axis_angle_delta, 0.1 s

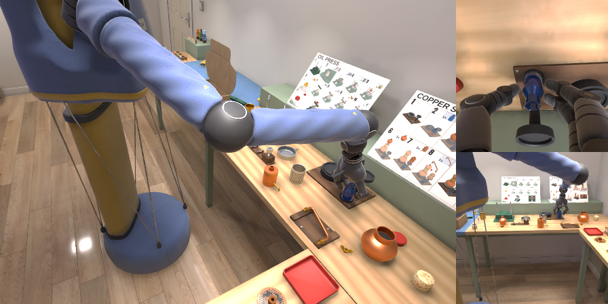R 985 -349 60, 31 14 -94, -39 92 1, 47, tips 0 -35 176, 15 34 178, -15 34 178. Base. Camera 488 -1093 765, 1 81 -59, 100 2 4

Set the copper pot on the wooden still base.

position: -1.1 -0.7 3.9; rotation: -0.28 0.08 -0.96 1.6; gripper: 6.0; thumb: 0.0 -1.1 0.0; index: 0.0 1.0 0.0; middle: 0.0 1.1 0.0
